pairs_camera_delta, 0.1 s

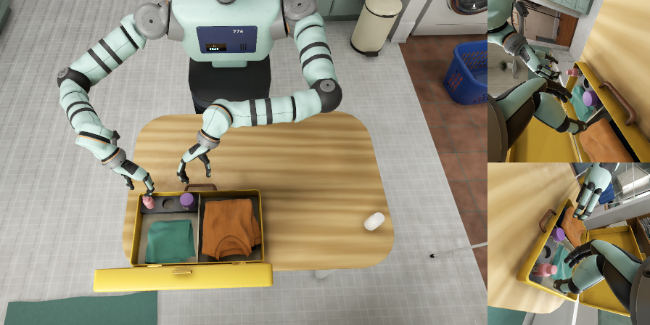R -305 78 920, -13 70 70, 96 27 -10, 36, tips 12 15 104, 18 63 105, 3 64 105. L -137 41 927, 13 85 51, 97 -22 12, 51, tips 13 -8 105, 18 -71 105, 3 -71 105. Base. Camera 981, 1 -46 -89

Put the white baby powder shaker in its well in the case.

R: position x=-23 y=-9 z=-5 rotation rx=+0.1 ry=+0.0 rz=+0.0 grip=+4 thumb thumb_x=+0 thumb_y=-2 thumb_z=+0 index index_x=+0 index_y=+2 index_z=+0 middle middle_x=+0 middle_y=+2 middle_z=+0 | L: position x=+39 y=-12 z=-9 rotation rx=+0.2 ry=-0.3 rz=-1.0 grip=+1 thumb thumb_x=+0 thumb_y=+1 thumb_z=+0 index index_x=+0 index_y=+0 index_z=+0 middle middle_x=+0 middle_y=+0 middle_z=+0 | base forward=+0 left=+0 turn_left=+0.0
